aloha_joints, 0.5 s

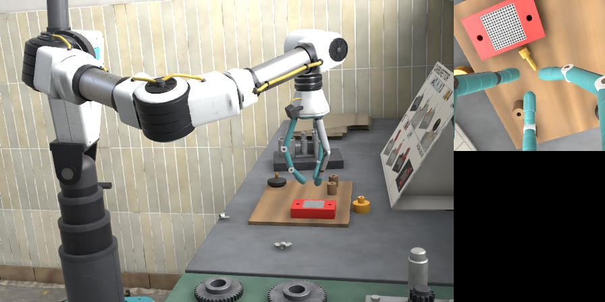R joints 80 41 -64 80 -105 103 95, 623 -211 67, 0 0 -100, -50 87 0, 26, tips 0 -20 200, 17 10 200, -16 10 199. Torso joints 273. Base. Camera 555 -1408 468, -10 96 -26, 99 8 -7
[1.398, 0.721, -1.116, 1.403, -1.833, 1.791, 1.656, 0.15, 0.000, -0.020, 0.200, 0.017, 0.010, 0.200, -0.016, 0.010, 0.199, 0.273, 0.000, 0.000, 0.000]

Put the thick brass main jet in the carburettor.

[1.335, 0.736, -1.139, 1.396, -1.860, 1.722, 1.581, 0.15, 0.000, -0.020, 0.200, 0.017, 0.010, 0.200, -0.016, 0.011, 0.199, 0.273, 0.000, 0.000, 0.000]
